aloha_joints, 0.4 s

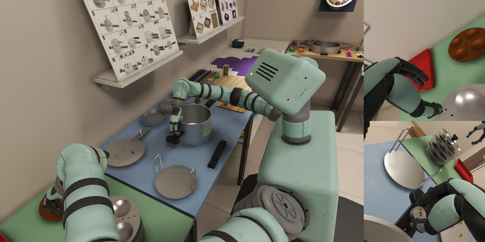R joints 73 52 -37 92 -109 100 107, 531 -124 112, -1 1 -100, -6 100 1, 19, tips 12 21 105, 21 51 106, 5 53 105. L joints 133 98 -110 110 -126 84 -139, 539 388 216, 0 0 -100, -91 -42 0, 44, tips 12 -11 105, 17 -67 105, 3 -68 105. Torso joints 165. Base. Camera 115 512 685, 43 -71 -56, -87 -49 -5
[2.327, 1.705, -1.921, 1.927, -2.192, 1.463, -2.419, 0.55, 0.012, -0.011, 0.105, 0.017, -0.067, 0.105, 0.003, -0.068, 0.105, 1.271, 0.909, -0.654, 1.606, -1.895, 1.748, 1.866, 0.24, 0.012, 0.021, 0.105, 0.021, 0.051, 0.106, 0.005, 0.053, 0.105, 0.165, 0.000, 0.000, 0.000]

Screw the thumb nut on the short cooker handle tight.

[2.327, 1.705, -1.921, 1.928, -2.193, 1.463, -2.419, 0.54, 0.012, -0.011, 0.105, 0.017, -0.067, 0.105, 0.003, -0.068, 0.105, 1.273, 0.909, -0.655, 1.608, -1.894, 1.747, 1.861, 0.30, 0.012, 0.017, 0.105, 0.021, 0.054, 0.106, 0.005, 0.056, 0.105, 0.165, 0.000, 0.000, 0.000]
